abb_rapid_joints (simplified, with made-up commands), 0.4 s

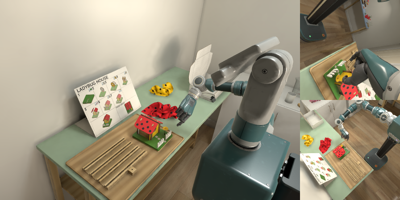R joints 30 86 -45 88 133 -75 -136, 426 -399 168, 41 19 -89, -42 91 0, 42, tips 15 8 124, 15 86 125, 6 44 74, -10 40 66, -22 39 60. Torso joints 789. Base. Camera -3 489 903, 49 -68 -54, -78 -62 7
MoveAbsJ [29.9,85.9,-44.6,87.7,132.9,-74.9,-136.1], v10, fine, tool0;
g_MoveTo 42.1;
Set_thumb [14.8,7.9,124.3];
Set_index [14.9,86.2,125.5];
Set_middle [6.3,43.9,74.2];
Set_ring [-9.7,40.3,66.1];
Set_little [-21.6,38.8,59.5];
Set_torso [789.3];
Set_base [0.0,0.0,0.0];

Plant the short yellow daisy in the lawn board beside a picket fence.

MoveAbsJ [28.3,89.7,-45.0,90.4,136.2,-73.7,-137.6], v50, fine, tool0;
g_MoveTo 50.1;
Set_thumb [14.7,2.5,124.3];
Set_index [14.9,91.8,125.5];
Set_middle [6.4,43.9,74.3];
Set_ring [-9.8,40.2,65.4];
Set_little [-21.1,38.7,59.1];
Set_base [-0.1,0.0,0.0];
